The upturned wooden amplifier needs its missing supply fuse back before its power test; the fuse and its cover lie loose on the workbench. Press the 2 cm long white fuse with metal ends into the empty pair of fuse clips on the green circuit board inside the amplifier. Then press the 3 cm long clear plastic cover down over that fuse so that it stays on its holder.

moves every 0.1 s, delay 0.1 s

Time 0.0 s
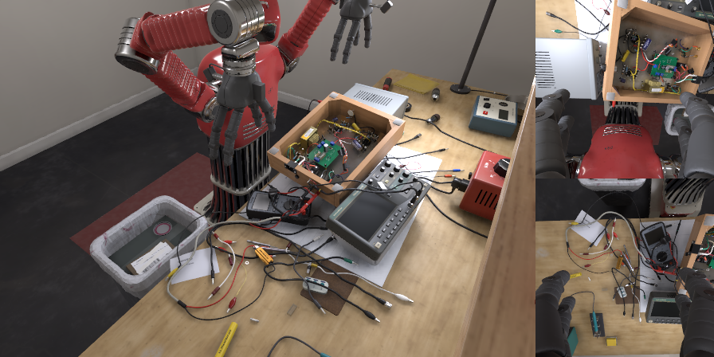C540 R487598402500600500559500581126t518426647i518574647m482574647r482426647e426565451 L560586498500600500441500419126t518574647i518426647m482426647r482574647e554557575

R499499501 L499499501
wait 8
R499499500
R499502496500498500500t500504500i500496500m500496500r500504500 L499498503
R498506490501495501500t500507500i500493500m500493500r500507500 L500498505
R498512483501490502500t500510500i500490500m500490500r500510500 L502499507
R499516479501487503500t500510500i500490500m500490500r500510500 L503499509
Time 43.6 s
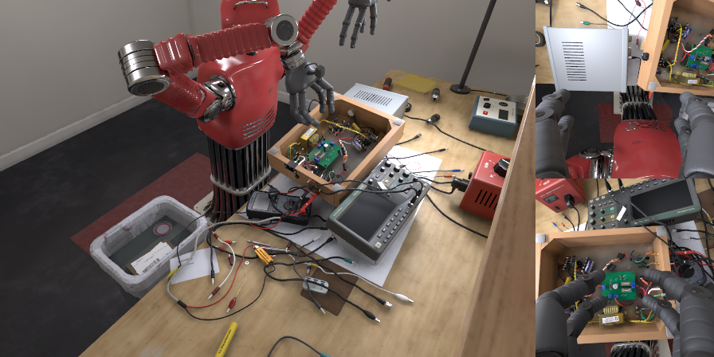C540 R534614455545588485430525433045t518470646i518531647m482530647r482469647e429574442 L571585527500600500441500419126t518574647i518426647m482426647r482574647e566558604

hold
hold
hold
hold
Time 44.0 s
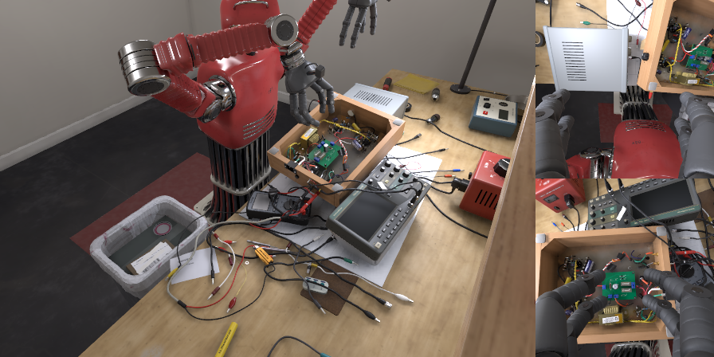C540 R534614455545588485430525433045t518470646i518531647m482530647r482469647e429574442 L571585527500600500441500419126t518574647i518426647m482426647r482574647e566558604

hold
hold
hold
hold
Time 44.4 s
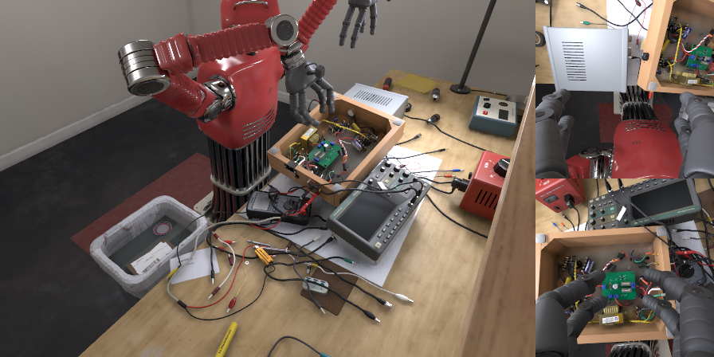C540 R534614455545588485430525433045t518470646i518531647m482530647r482469647e429574442 L571585527500600500441500419126t518574647i518426647m482426647r482574647e566558604

done
